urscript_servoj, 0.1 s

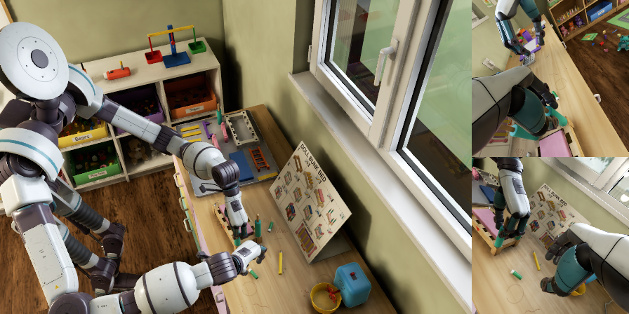R joints 62 52 -39 89 87 -57 -35, 779 -301 208, 11 14 -98, 61 77 18, 40, tips 22 27 153, 34 88 154, 9 88 154. L joints 61 13 -46 91 46 -74 -11, 714 -117 137, -1 0 -100, -50 87 1, 15, tips 21 -37 153, 34 -71 155, 9 -74 154. Torso joints 496. Base. Camera 843 -1106 1564, -8 70 -71, 100 6 -5
servoj([1.0791, 0.8993, -0.6778, 1.5512, 1.5201, -0.9948, -0.6151]) # right
rq_move(168) # right
set_thumb([0.022, 0.027, 0.153]) # right
set_index([0.034, 0.088, 0.154]) # right
set_middle([0.009, 0.088, 0.154]) # right
servoj([1.0634, 0.2294, -0.8011, 1.5825, 0.8030, -1.2872, -0.2000]) # left
rq_move(222) # left
set_thumb([0.021, -0.037, 0.153]) # left
set_index([0.034, -0.071, 0.155]) # left
set_middle([0.009, -0.074, 0.154]) # left
set_torso([0.496])
set_base([0.000, 0.000, 0.0000])

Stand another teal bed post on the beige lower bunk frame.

rq_move(169) # right
set_thumb([0.021, 0.027, 0.153]) # right
rq_move(216) # left
set_thumb([0.021, -0.035, 0.153]) # left
set_index([0.034, -0.073, 0.155]) # left
set_middle([0.009, -0.076, 0.155]) # left
set_base([0.000, 0.000, -0.0001])
